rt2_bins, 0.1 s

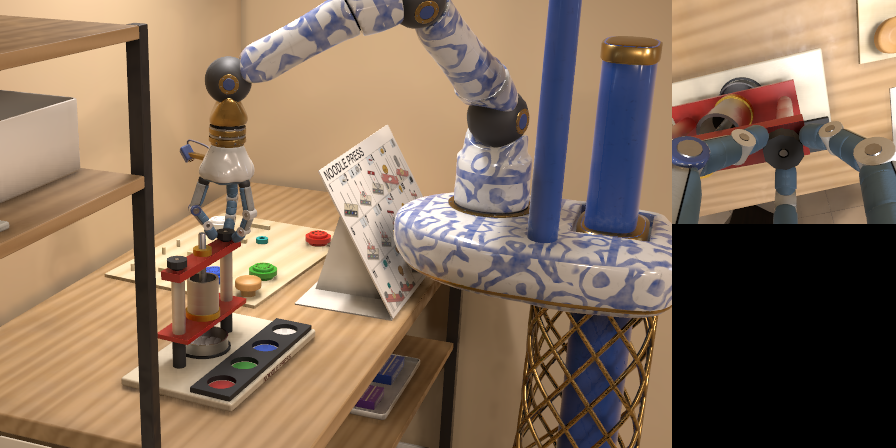R 428 378 197, 3 0 -100, -72 -69 -2, 29, tips 0 -22 146, 20 11 147, -18 12 147. Base. Camera -263 1782 725, 32 -90 -31, -94 -34 3

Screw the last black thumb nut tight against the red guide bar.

0 128 128 128 128 128 127 198 128 127 128 129 128 128 126 129 128 128 128 128
